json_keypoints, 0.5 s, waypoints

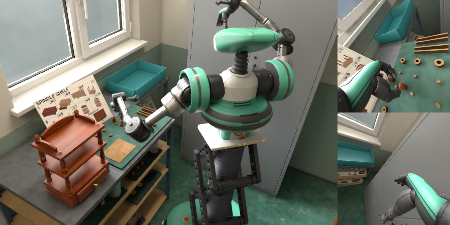R 556 -169 570, 0 0 -100, 100 0 0, 96, tips 15 -12 123, 21 106 124, 4 106 125, -13 107 122, -28 104 102. L 471 475 89, 0 1 -100, -100 2 0, 34, tips 15 -22 124, 23 -71 125, 6 -71 125, -10 -40 66, -21 -39 60. Base. Camera -981 619 1112, 79 -24 -57, -27 -96 3
{"right": {"points": [556.3, -169.0, 690.3, 498.1, -168.6, 570.4, 614.1, -168.5, 570.2], "thumb": [15.0, -12.0, 123.1], "index": [21.1, 105.6, 124.2], "middle": [4.0, 106.3, 125.3], "ring": [-12.5, 106.7, 121.6], "little": [-28.1, 104.4, 102.2]}, "left": {"points": [470.8, 473.5, 209.2, 443.9, 475.6, 89.3, 497.8, 474.7, 89.3], "thumb": [14.7, -22.4, 124.2], "index": [23.4, -71.1, 125.2], "middle": [6.2, -71.5, 125.2], "ring": [-9.8, -40.3, 66.2], "little": [-21.1, -39.1, 59.7]}, "base": [0.0, 0.0, 0.000]}

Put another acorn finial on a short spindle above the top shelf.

{"right": {"points": [556.0, -169.2, 690.4, 497.7, -168.8, 570.6, 613.7, -168.6, 570.3]}, "left": {"points": [470.1, 478.5, 154.7, 442.7, 479.0, 34.8, 496.7, 478.7, 34.6], "thumb": [14.8, -22.4, 124.2], "middle": [6.2, -70.9, 125.2], "little": [-21.1, -38.7, 59.9]}, "base": [0.0, 0.1, 0.000]}
